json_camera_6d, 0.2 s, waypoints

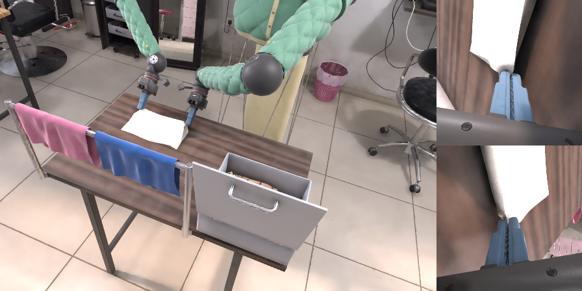R -339 -168 1384, -32 94 -6, -17 -12 -98, 2. L -123 -97 1339, -33 94 -6, 16 11 98, 2. Camera 1653, 10 -72 -69
{"right": {"position": [-0.339, -0.168, 1.384], "rotation": [0.931, 0.308, -0.194, -0.166, -0.116, -0.979], "gripper": 0.002}, "left": {"position": [-0.123, -0.097, 1.339], "rotation": [-0.931, -0.310, 0.192, 0.164, 0.115, 0.980], "gripper": 0.002}}

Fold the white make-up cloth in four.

{"right": {"position": [-0.339, -0.168, 1.384], "rotation": [0.931, 0.311, -0.193, -0.169, -0.101, -0.980], "gripper": 0.014}, "left": {"position": [-0.123, -0.097, 1.338], "rotation": [-0.932, -0.307, 0.194, 0.171, 0.100, 0.980], "gripper": 0.014}}
